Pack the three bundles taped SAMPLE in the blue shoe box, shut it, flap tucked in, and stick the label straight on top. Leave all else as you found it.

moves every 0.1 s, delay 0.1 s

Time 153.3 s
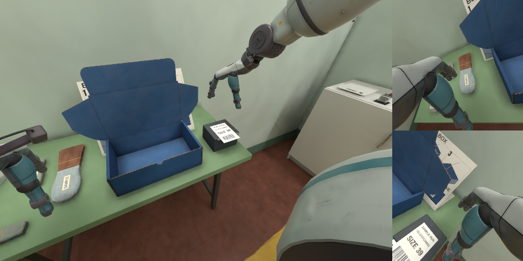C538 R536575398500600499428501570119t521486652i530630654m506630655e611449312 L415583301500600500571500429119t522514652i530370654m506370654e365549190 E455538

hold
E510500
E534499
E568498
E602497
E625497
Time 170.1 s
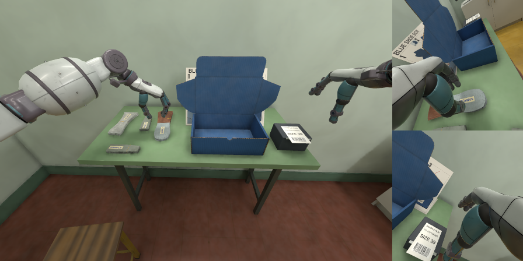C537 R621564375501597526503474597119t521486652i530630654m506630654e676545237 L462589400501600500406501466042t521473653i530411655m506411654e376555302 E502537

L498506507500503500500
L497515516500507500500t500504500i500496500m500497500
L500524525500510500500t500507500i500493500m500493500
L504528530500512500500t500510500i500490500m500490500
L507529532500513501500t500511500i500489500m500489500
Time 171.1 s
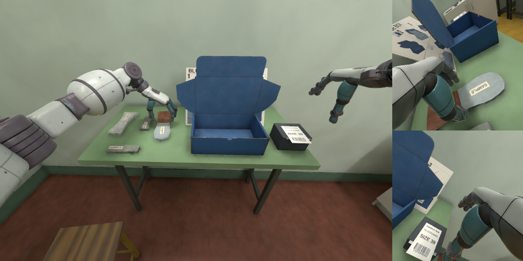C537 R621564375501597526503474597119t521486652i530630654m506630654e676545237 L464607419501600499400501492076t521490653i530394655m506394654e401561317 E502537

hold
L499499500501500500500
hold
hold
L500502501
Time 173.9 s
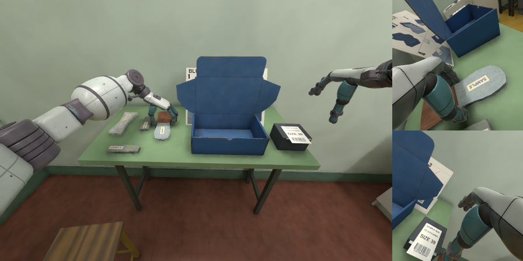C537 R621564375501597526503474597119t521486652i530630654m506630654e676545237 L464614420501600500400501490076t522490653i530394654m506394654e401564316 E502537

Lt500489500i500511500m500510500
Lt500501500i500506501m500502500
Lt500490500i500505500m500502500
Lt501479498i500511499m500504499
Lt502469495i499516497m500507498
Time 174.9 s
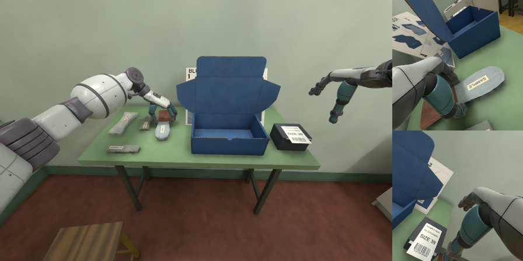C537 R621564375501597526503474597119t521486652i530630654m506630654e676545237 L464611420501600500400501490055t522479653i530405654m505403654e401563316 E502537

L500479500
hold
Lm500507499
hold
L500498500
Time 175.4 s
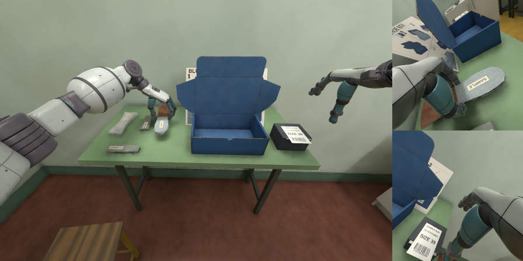C537 R621564375501597526503474597119t521486652i530630654m506630654e676545237 L464604420501600500400501490052t522478653i530407654m506404654e401560317 E502537

L499492497500498500500
L498486494500494500500
L497486489500490500500e475495487
L498489484500486500500
L499492477500483500500
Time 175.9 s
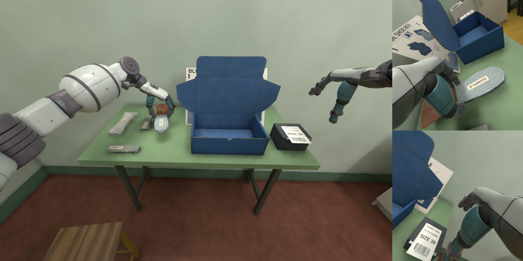C537 R621564375500597526503474597119t521486652i530630654m506630654e676545237 L463600417500600500402500480052t522478653i530407654m506404654e395559315 E502537

L502492472500481500500
L505489466500480499500
L509484462500480499500e464490473
L514480458500481500500
L519476457500481500500
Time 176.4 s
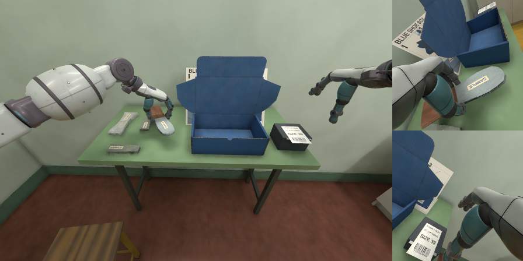C537 R621564375500597526503474597119t521486652i530630654m506630654e676545237 L466594400500600500414500448052t521478653i530407654m506404654e377557302 E502537

L525476458500481499500
L529476462500480499500
L533478468500481500500
L537482475499481500500e511487512
L543487484499481500500e521489521
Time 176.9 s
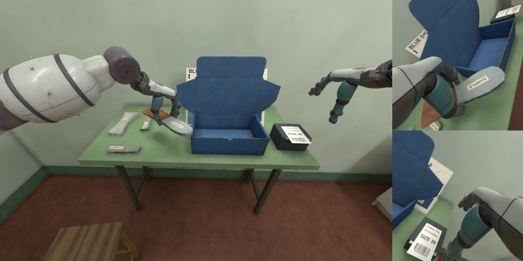C537 R622564375501597526503474597119t521486652i530630654m506630654e676545237 L480582381500600501437501422052t521478653i530407654m506404654e370551296 E502537

L547491492500480500500e532491529
L552495499500481500500e541493534
L555497504500482500500
L556499509500483500500
L557502511500484501500
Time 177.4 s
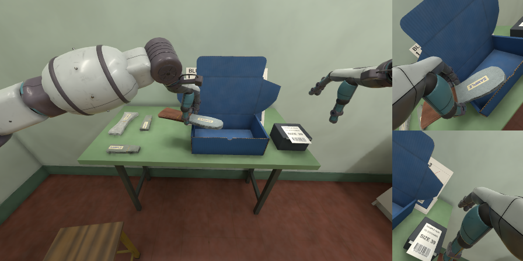C537 R621564375501597526503474597119t521486652i530630654m506630654e676545237 L505578379500600500466500406052t521478653i530407654m506404654e387546311 E502537

L556505513500485501500e562496531
L555506514501486501500e560495526
L553508514501488500500e559497522
L550510511501490500500e557501518
L539512507501492500500e544503512
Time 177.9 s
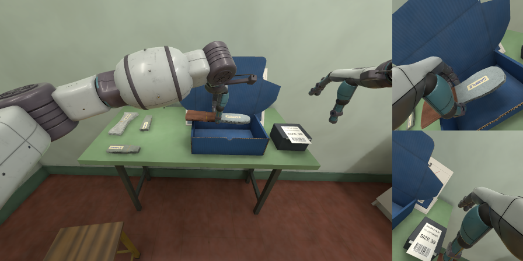C537 R621564375501597526503474597119t521486652i530630654m506630654e676545237 L533581385500600500491500400052t521478653i530407654m506404654e417545326 E502537

L526511504
L512507501500498500500
hold
L500500500
hold
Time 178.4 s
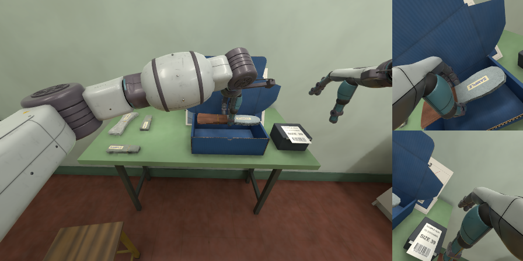C537 R621564375501597526503474597119t521486652i530630654m506630654e676545237 L542585387500600500497500400052t521478653i530407654m506404654e431546329 E502537

hold
hold
L497509500
L495520500
L496532500
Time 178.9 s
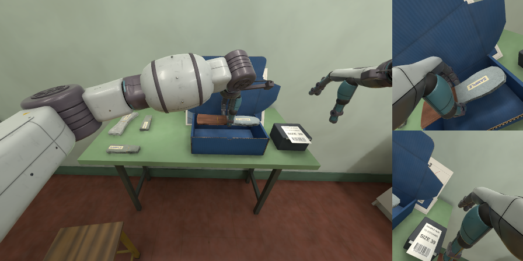C537 R621564375501597526503474597119t521486652i530630654m506630654e676545237 L542587387500600500497500400052t521478653i530407654m506404654e430547329 E502537

L498537500e498516498
L500538500
L500534500501500500500
L500530499
L500523499
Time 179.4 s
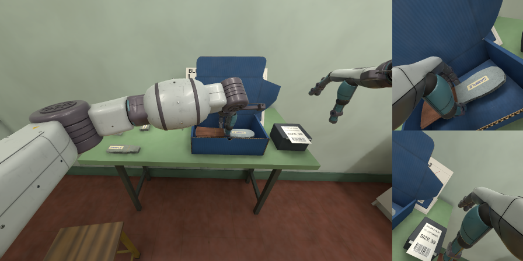C537 R621564375501597526503474597119t521486652i530630654m506630654e676545237 L541605387500600500497500400052t521478653i530407654m506404654e428556328 E502537

L500516500
L500512500t502481497i500513498m500506499e501502500
L500507500t501494499i500504499m500502499
Lt500501500i500499500m500499500
hold
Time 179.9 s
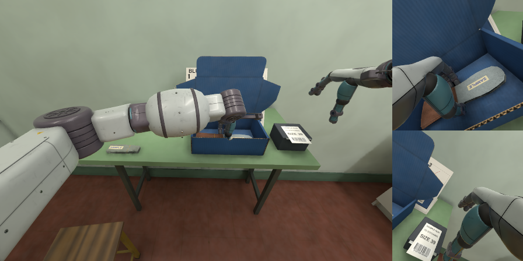C537 R621564375501597526503474597119t521486652i530630654m506630654e676545237 L541612387500600500497500400054t522479653i530406654m506404654e428560327 E502537

Lm500499500
Lt500499500i500499500m500499500
Lt500501500i500498500m500497500
Lt500505500i500493500m500494500
Lt500509500i500490500m500490500
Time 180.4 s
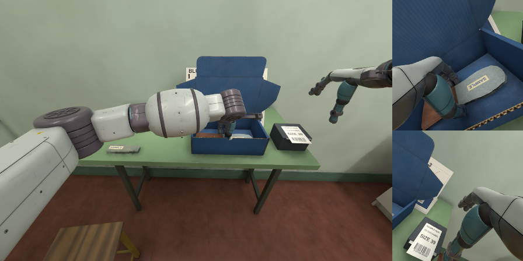C537 R621564375501597526503474597119t521486652i530630654m506630654e676545237 L541612387500600500497500400061t521482653i530402655m506400655e428560327 E502537

Lt500509500m500493500
Lt500504500i500496500m500498500
Li499500500m500502500
L500498500i500501500
L500488499t500499500i500501500
L499476499
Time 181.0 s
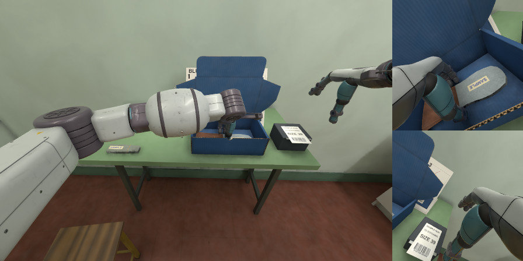C537 R621564375501597526503474597119t521486652i530630654m506630654e676545237 L541612387500600500497500400076t521490653i530394655m506394655e428560327 E502537

L497467497500501500500
L494464495500502500500
L490462493500503501500e489478500
L486463490500504501500t500498500i500502500m500502500e483477498
L479461485500507501500t500495500i500505500m500505500e472480494
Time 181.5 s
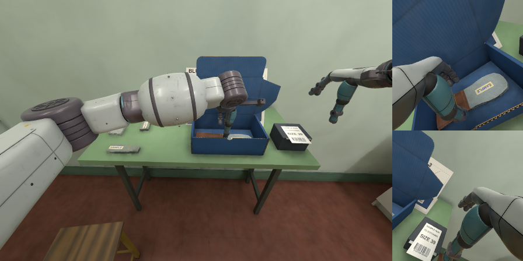C537 R621564375501597526503474597119t521486652i530630654m506630654e676545237 L539596385499600501494501400075t521490653i530394655m506395655e425553327 E502537

L470464480500509500500t500495500i500505500m500505500e464483490
L461469478500512501500t500495500i500505500m500505500e454486485
L455477479501514501500t500496500i500504500m500504500e446491479
L449487483501516501500t500494500i500504500m500502500e442497473
L446495488500517501500t499500500i500501500m500501500e440501468
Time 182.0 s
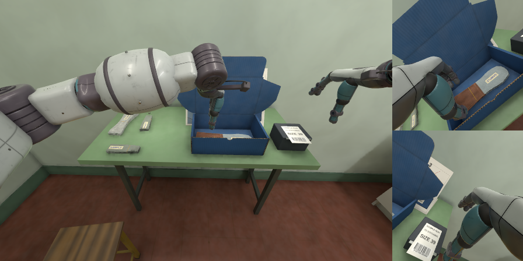C537 R621564375500597526503474597119t521486652i530630654m506630654e676545237 L522579375498600503477503403063t522484653i530401655m506401655e405544321 E502537

L445502498500517501500t500499500i500502500m500501500e444504466
L445506508500518501500i499500500e448506465
L447510517500518501500i499500500e456508467
L449513522501517501500i500499500e464509470
L452515526501516501500e472508475
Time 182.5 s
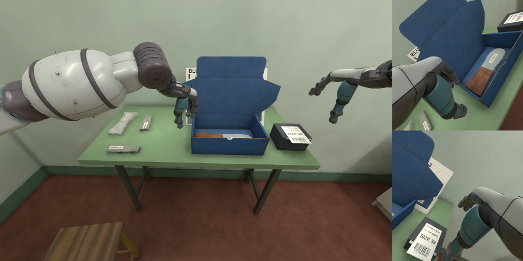C537 R621564375500597526503474597119t521486652i530630654m506630654e676545237 L495580376497600506448504415059t521482653i529403655m506403655e378546304 E502537

L453516528501515501500e478508479
L454517529501515500500e484509483
L454516529501516500500e486508485
L453515527501517501500e489506488
L451514525502517501500
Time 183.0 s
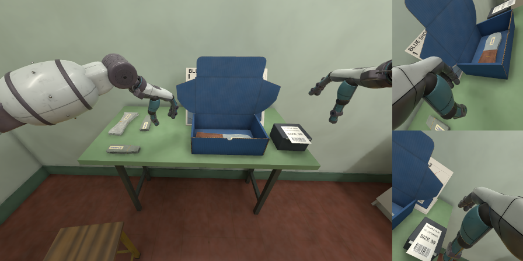C537 R621564375501597526503474597119t521486652i530630654m506630654e676545237 L471588390498600509426505433059t521481653i530402655m506403655e367550294 E502537

L451512523502517501500
L449513521502518501500
L450511521502519502500
L450511522502519502500e506504506
L451509524501518502500
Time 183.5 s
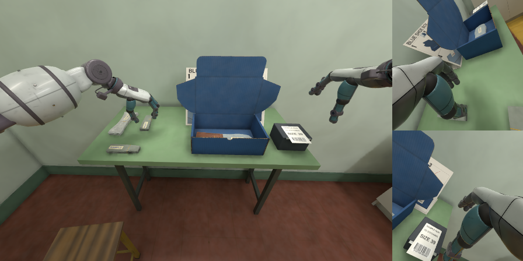C537 R621564375501597526503474597119t521486652i530630654m506630654e676545237 L446594402500599513409505460059t521481653i530402655m506403655e365555291 E502537

L450509525501518502500
L452510525502518502500
L453511526502518502500
L456514526501517502500e533494529
L462517524501514503500
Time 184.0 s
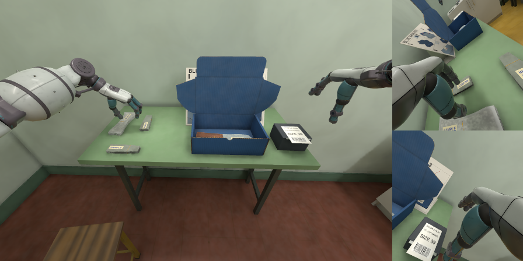C537 R621564375501597526503474597119t521486652i530630654m506630654e676545237 L420599415503599516400505491059t521481653i530402655m506403655e374557299 E502537

L474519517501510503500
L487518509
L495512503500502502500
L498504501
hold
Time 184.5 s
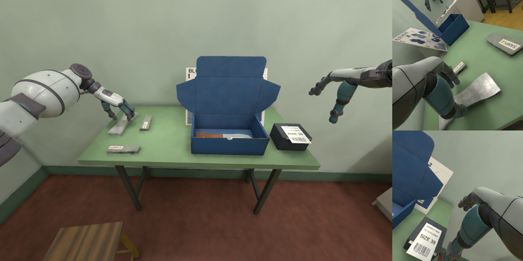C537 R621564375501597526503474597119t521486652i530630654m506630654e676545237 L408607422505598517400504507059t521481653i530402655m506403655e386556309 E502537

hold
L501500500500500501500
hold
L500501500
L500503500
